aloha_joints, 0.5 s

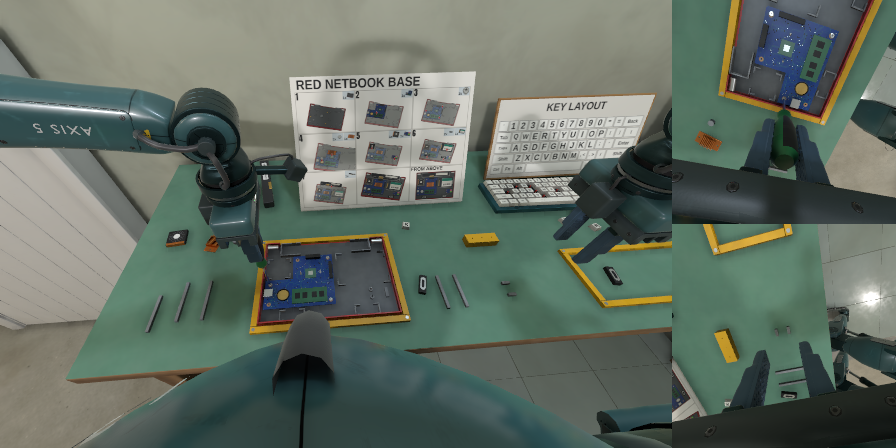R joints 83 91 -75 124 -86 96 -57, 325 -393 975, 0 0 -100, -100 0 0, 34. L joints 108 34 -108 117 -80 77 -7, 378 103 953, 0 -1 -100, -100 -6 0, 22. Torso joints 372. Base. Head -5 48. Camera 108 -7 1298, 67 -6 -74, -9 -100 0
[1.893, 0.599, -1.884, 2.048, -1.388, 1.335, -0.121, 0.20, 1.441, 1.592, -1.313, 2.166, -1.498, 1.672, -0.996, 0.31, 0.372, 0.000, 0.000, 0.000, -0.085, 0.837]

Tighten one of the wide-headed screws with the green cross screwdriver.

[1.832, 0.607, -1.819, 2.041, -1.423, 1.383, -1.307, 0.00, 1.441, 1.591, -1.313, 2.165, -1.498, 1.672, -0.996, 0.31, 0.372, 0.000, 0.000, 0.000, -0.085, 0.837]
